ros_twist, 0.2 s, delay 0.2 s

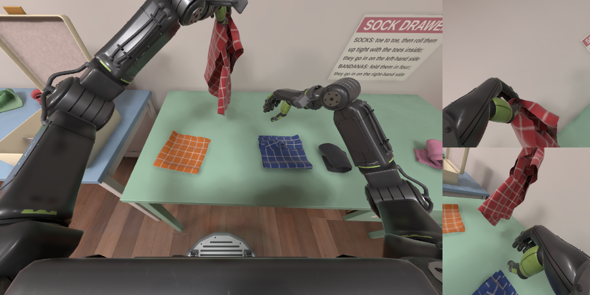R 545 -188 353, 16 27 -95, 87 42 26, 30, tips 15 25 124, 21 69 125, 4 69 125, -13 69 122, -28 72 109. L 682 -15 599, 63 -23 -74, -70 25 -67, 0, tips 16 -49 120, 20 -61 126, 3 -55 124, -13 -52 122, -28 -54 109. Base. Head 0 52. Camera 99 -2 719, 61 0 -79, 0 -100 0

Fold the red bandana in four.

right_twist: {linear: {x: 0.000, y: 0.000, z: 0.000}, angular: {x: 0.00, y: 0.00, z: 0.00}}
right_gripper: {position: 0.030}
right_thumb: {thumb_x: 0.000, thumb_y: 0.000, thumb_z: 0.000}
right_index: {index_x: 0.000, index_y: 0.000, index_z: 0.000}
right_middle: {middle_x: 0.000, middle_y: 0.000, middle_z: 0.000}
right_ring: {ring_x: 0.000, ring_y: 0.000, ring_z: 0.000}
right_little: {little_x: 0.000, little_y: 0.000, little_z: 0.000}
left_twist: {linear: {x: -0.093, y: -0.042, z: 0.072}, angular: {x: -0.04, y: -0.11, z: -0.16}}
left_gripper: {position: 0.000}
left_thumb: {thumb_x: 0.000, thumb_y: 0.000, thumb_z: 0.000}
left_index: {index_x: 0.000, index_y: 0.000, index_z: 0.000}
left_middle: {middle_x: -0.002, middle_y: 0.005, middle_z: -0.004}
left_ring: {ring_x: 0.000, ring_y: 0.000, ring_z: 0.000}
left_little: {little_x: 0.000, little_y: 0.000, little_z: 0.000}
cmd_vel: {linear: {x: 0.000, y: 0.000}, angular: {z: 0.00}}
head: {pan: 0.00, tilt: 0.00}
